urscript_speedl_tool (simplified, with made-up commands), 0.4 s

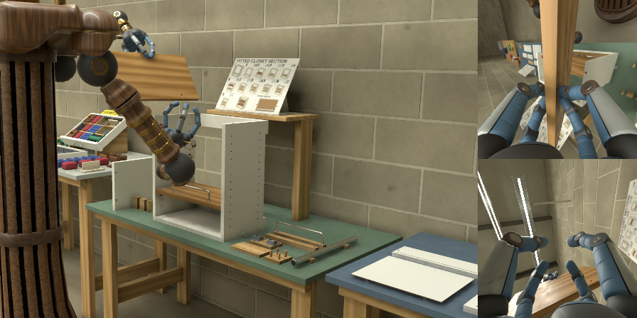R -226 176 2364, 28 -93 23, -15 20 97, 60, tips 0 -39 179, 40 0 179, 0 40 179, -40 0 178. L -431 -32 2599, 55 68 -49, -83 53 -19, 19, tips 0 16 175, 22 -8 178, 9 -22 180, -13 4 174. Base. Camera 726, 0 16 99, 100 -2 0

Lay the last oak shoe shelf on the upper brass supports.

right: speedl(in_tool([-0.082, 0.170, -0.041, -0.31, -0.99, -0.29]), a=5)
right: rq_move(177)
right: set_thumb([0.000, 0.000, 0.000])
right: set_index([0.000, 0.000, 0.000])
right: set_middle([0.000, 0.000, 0.000])
right: set_ring([0.000, 0.000, 0.000])
left: speedl(in_tool([0.024, -0.005, 0.041, 0.04, 0.08, 0.01]), a=5)
left: rq_move(250)
left: set_thumb([0.000, 0.000, 0.000])
left: set_index([0.000, 0.000, 0.000])
left: set_middle([0.000, 0.000, 0.000])
left: set_ring([0.000, 0.000, 0.000])
set_base([0.000, 0.000, 0.000])
